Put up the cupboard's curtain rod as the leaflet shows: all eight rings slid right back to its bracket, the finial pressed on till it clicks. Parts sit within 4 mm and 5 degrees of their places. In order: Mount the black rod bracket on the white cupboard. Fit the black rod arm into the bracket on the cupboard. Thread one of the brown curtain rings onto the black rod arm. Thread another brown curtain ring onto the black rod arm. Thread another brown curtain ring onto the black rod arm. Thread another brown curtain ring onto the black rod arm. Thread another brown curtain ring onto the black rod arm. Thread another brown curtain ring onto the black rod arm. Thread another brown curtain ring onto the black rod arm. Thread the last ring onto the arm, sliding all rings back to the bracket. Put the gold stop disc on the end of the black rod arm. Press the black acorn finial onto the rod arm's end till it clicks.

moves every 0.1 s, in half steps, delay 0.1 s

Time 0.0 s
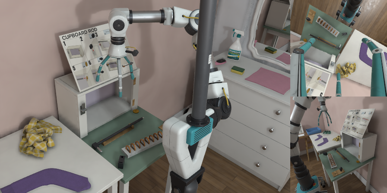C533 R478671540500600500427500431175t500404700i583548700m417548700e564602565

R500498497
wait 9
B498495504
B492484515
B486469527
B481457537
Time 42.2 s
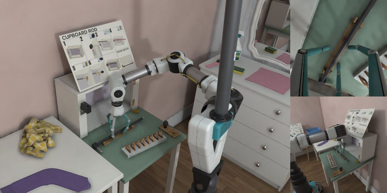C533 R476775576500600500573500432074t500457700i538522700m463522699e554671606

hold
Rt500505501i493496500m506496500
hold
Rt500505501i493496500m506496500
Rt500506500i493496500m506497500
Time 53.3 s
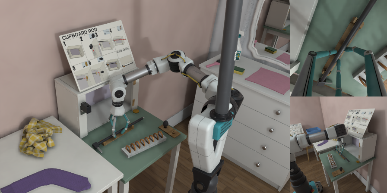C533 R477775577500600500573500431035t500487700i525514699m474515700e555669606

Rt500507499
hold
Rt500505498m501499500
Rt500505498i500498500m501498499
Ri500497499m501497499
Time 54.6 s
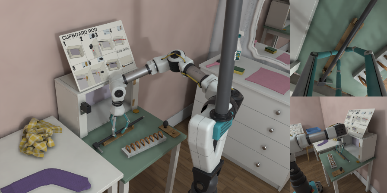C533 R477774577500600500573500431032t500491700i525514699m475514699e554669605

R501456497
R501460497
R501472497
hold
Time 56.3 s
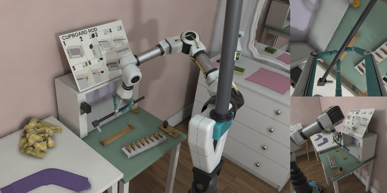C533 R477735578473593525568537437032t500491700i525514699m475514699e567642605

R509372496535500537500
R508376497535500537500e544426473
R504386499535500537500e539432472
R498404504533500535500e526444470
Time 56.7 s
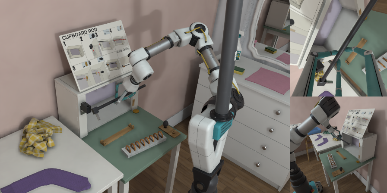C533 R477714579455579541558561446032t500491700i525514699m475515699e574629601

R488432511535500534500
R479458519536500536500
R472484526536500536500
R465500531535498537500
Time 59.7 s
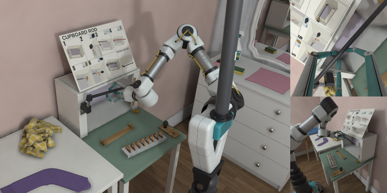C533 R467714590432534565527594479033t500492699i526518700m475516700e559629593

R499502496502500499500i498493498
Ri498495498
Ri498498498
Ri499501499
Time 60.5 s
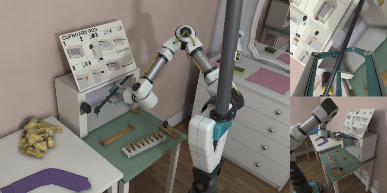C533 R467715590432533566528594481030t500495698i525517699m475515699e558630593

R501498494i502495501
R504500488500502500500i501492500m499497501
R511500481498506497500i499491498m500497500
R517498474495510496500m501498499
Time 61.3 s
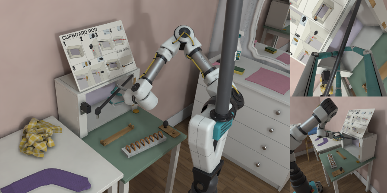C533 R469715587437536569529593477028t500496698i525512699m475514700e555630591

R498458497490522492500
R494456499489524491500i499497499m500497500
R493454500489524491500i499492499m500494501
R492456503490524492500
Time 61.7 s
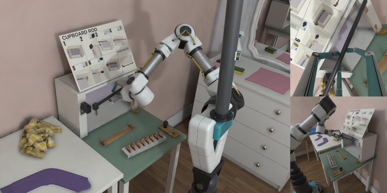C533 R470711587447543573529590468030t500498697i525520699m475518699e555627588

R491460504490522492500
R490468507493520493500
R487476509494514494500
R485484510496510498500
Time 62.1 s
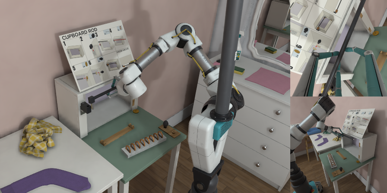C533 R469705588459549577529587460028t500497697i525515699m474514700e555626587

R485490513497506499500
R486494512497506499500
hold
hold
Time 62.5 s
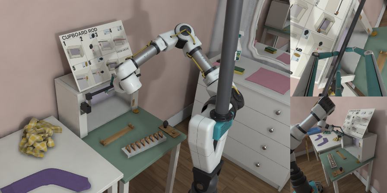C533 R467703590463551577528586457028t500497697i525515699m474514700e554626587

hold
hold
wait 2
R509496489e502494496
R518496481
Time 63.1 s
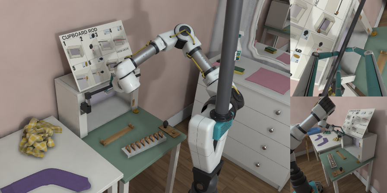C533 R467703591464552578528585456028t500497697i525515699m474514700e554627587

R533500463497500495500
R544504454492500491500
R550510449489500488500
R550514449488500486500
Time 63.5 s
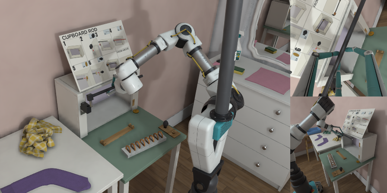C533 R471704587465554577529584455028t500497697i525515699m474514700e554625586

R543526457487500485500
R531542464486500486500
R518560476486498486500e487530513
R507576486487498487500e481540515
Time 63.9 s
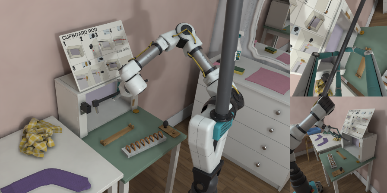C533 R478708580469561573535579449028t500497697i525515699m474514700e555626587

R498586494487498487500e477548516
R493594497486500486500i500499501m501501500e473556518
R491598501486500486500i500498501m502502499e475560520
R489600502484498487500e475562517
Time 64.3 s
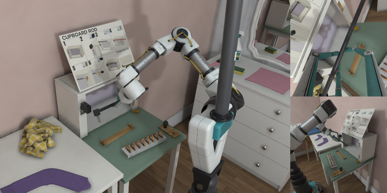C533 R479722578473568568541572444028t500497697i525515699m474514700e551633589

R488600501485498488500i499496500e478562517
R489600502485498488500i499496499m500498499e478568517
R488596501485498488500m499496500e480566516
R491592501485498488500
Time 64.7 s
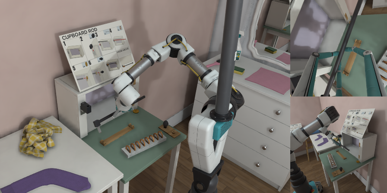C533 R477739579478576562547564439028t500497697i525514700m476516699e547642591

R493586500487498487500
R494580502485498488500
R496570501485496488500
R496564501485496488500
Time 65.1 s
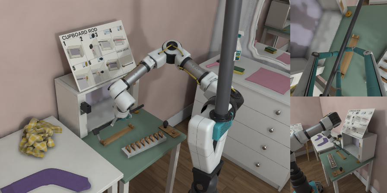C533 R476754579483581556551555434028t500497698i525514700m475514699e544652593

R498558501485496488500
R500554500486498490500
R500536500490498492500
hold
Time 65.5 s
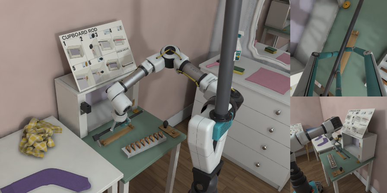C533 R476764579488587548556546431028t500497698i525514700m475514699e544659595

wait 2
R501498497
hold
R501498497499500498500
R499502498489500491500
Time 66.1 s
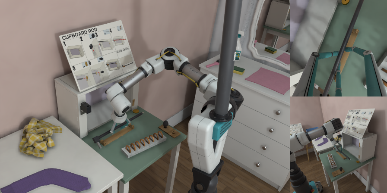C533 R476767579489588546557544430028t500497698i525514700m475514699e544661596

R498508501477500480500
R495514503468500474500
R495518503461500471500
R495520503458500470500
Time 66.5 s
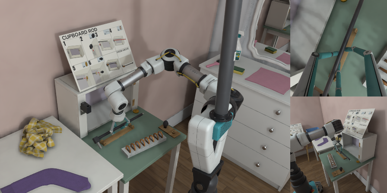C533 R476769579497592538560532427028t500497698i525514700m475514699e545664597

R496520505459498472500
R498520504462492482500
R501520502464486497500
R503518501468480514500
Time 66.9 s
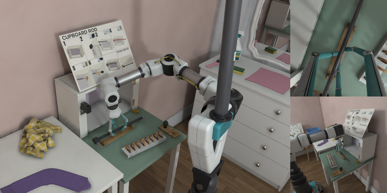C533 R476773578512598517564506423028t500496698i525513700m475514699e546673599

R506518501472478523500
R504512499481484522500
hold
hold
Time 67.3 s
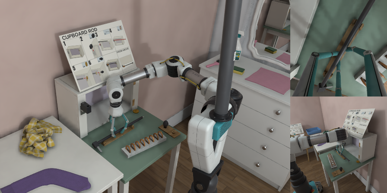C533 R476776578502600502572500430028t500496698i525513700m475514699e554678606

hold
hold
R501496497
Rt500495500i506503500m494503500
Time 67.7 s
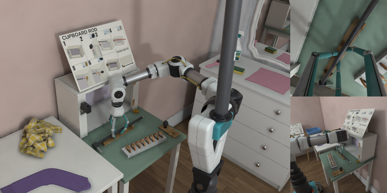C533 R476777578500600500572501431028t500496698i525513699m475514699e556678607

Rt500497499
Rt500497499i506504500m494504500
Rt500496499i506503500m495503500
Rt500494501i504502500m499501500
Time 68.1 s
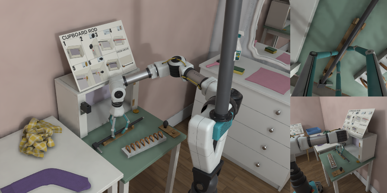C533 R476777577499600500572501431041t500492697i531517700m468517699e556678607

Rt500492502i499500500
Rt500491502m502499500
hold
Rt500497501
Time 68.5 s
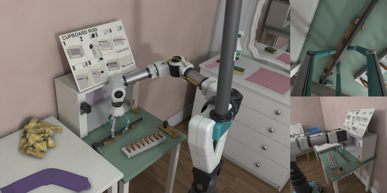C533 R476777578500600500572501431049t500481699i532518700m468518699e556678607

Ri499500500m501500500
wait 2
R502496496
R501494494499498498500t500501500
R503490493
R502488492
hold
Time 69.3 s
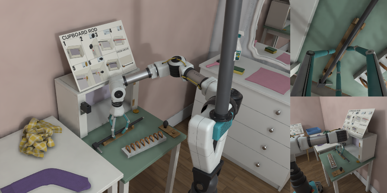C533 R476776577500600500573500431048t500480700i531518700m469518699e556678607

hold
hold
hold
Rt500505500i494497500m506497500
hold
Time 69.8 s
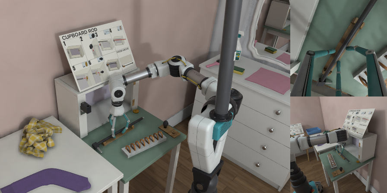C533 R476775577500600500573500432048t500481700i531518700m469518699e556678607

Rt500506500
Rt500506499
Rt500506499
Rt500507499
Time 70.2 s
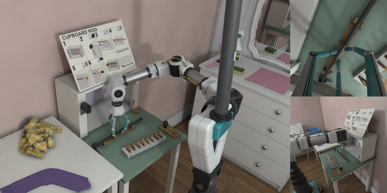C533 R476775577500600500573500432035t500488699i525515700m475515699e556678607

hold
Ri499498500m501499500
Ri499496499m501497500
Ri499495499m501496500
Ri498494499m501495500
Ri498494499m501495499
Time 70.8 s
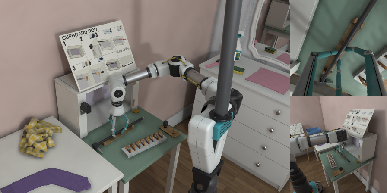C533 R476775577500600500573500432033t500490700i525515699m475515700e556678607

Rm501495499
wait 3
R501496497
R501494497
hold
R501492497501500502500
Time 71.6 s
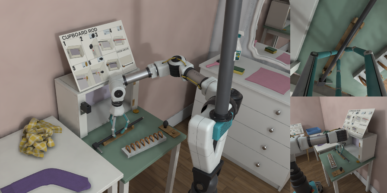C533 R476775577500600500573500432033t500490700i525514699m475514700e556678607

R501490497
R501472497e506482501
R501452497
R502430499
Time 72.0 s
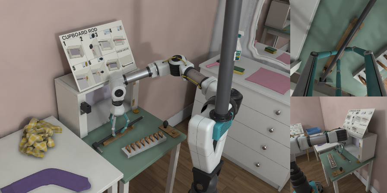C533 R476773577500600500573500432033t500489700i525514699m475514700e557677608

R502416499503500501500
R503404498511500509500
R506392494521500520500
R507380493527500530500
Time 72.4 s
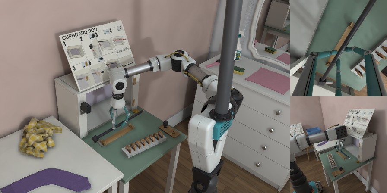C533 R477761577497600503573504432033t500489700i525514699m475514700e558670608

R510374493532500534500
R511370495533500535500e547408502
R511370495533500535500e544406494
R511368495533500535500
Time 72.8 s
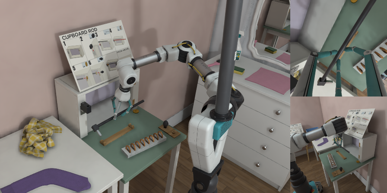C533 R477741578479596520570529435033t500490700i525514699m475514700e565656609

R511368495533500535500
R511370495536500536500
R509372496536500536500
R506382498536500536500
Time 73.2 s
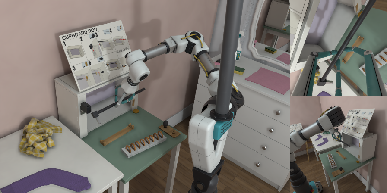C533 R477720579461584537562554442033t500490700i525514699m475514700e572642607

R499398503535500537500e525446480
R491428511535500537500e514458481
R481454518536500536500
R473480525536500536500
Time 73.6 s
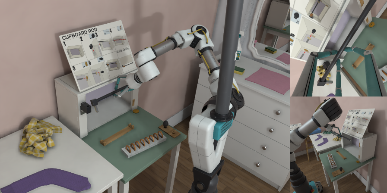C533 R476704581445567551549575455033t500490700i525514699m475514700e576633604

R465500531536500536500
R460512534535500537500
R461518531533500535500
R471514522525500527500
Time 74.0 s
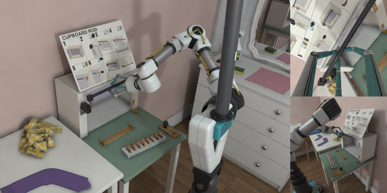C533 R470703587435544562533590470033t500490700i525514699m475514700e572632602

hold
hold
hold
hold
